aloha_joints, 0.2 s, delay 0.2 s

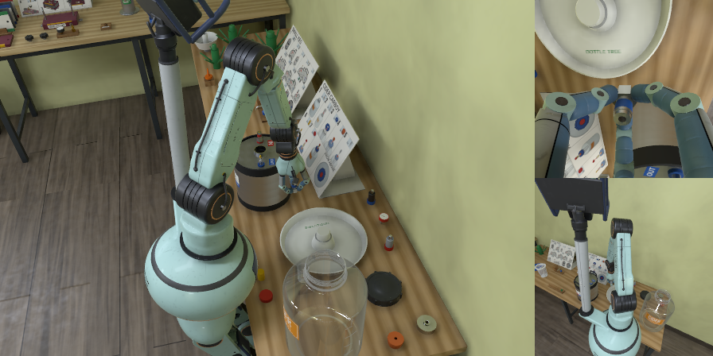R joints -40 25 134 -26 15 -83, 291 232 233, 11 1 -99, -84 53 -9, 17, tips 0 -15 146, 14 8 146, -14 9 146. Torso joints 318. Base. Camera 7 -1027 1460, 11 73 -67, 98 -21 -6
[-0.702, 0.431, 2.331, -0.453, 0.255, -1.451, 0.12, 0.000, -0.015, 0.146, 0.014, 0.008, 0.146, -0.014, 0.009, 0.146, 0.318, 0.000, 0.000, 0.000]

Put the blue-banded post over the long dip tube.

[-0.920, 0.370, 2.222, -0.138, 0.408, -2.331, 0.02, 0.000, -0.004, 0.141, 0.000, 0.000, 0.138, 0.000, 0.001, 0.138, 0.318, 0.000, 0.000, 0.000]
